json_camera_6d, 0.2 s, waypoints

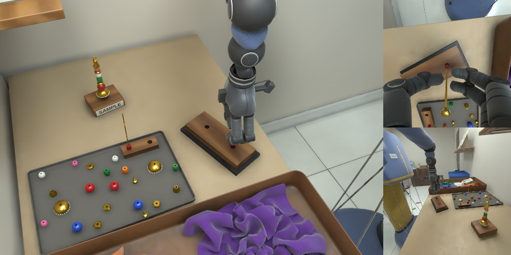R 109 11 960, -2 66 75, 21 74 -64, 13, tips 0 -18 158, 15 17 160, -15 17 160. Base. Camera 820, 1 -66 -75
{"arm": {"position": [0.109, 0.011, 0.960], "rotation": [0.978, -0.146, 0.151, 0.210, 0.739, -0.640], "gripper": 0.013, "thumb": [0.000, -0.018, 0.158], "index": [0.015, 0.017, 0.160], "middle": [-0.015, 0.017, 0.160]}, "base": [0.000, 0.000, 0.000]}

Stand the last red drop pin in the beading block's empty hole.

{"arm": {"position": [0.109, -0.002, 0.946], "rotation": [0.978, -0.147, 0.151, 0.210, 0.739, -0.640], "gripper": 0.014, "thumb": [0.000, -0.019, 0.159], "index": [0.015, 0.017, 0.160], "middle": [-0.015, 0.017, 0.160]}, "base": [0.000, 0.000, 0.000]}
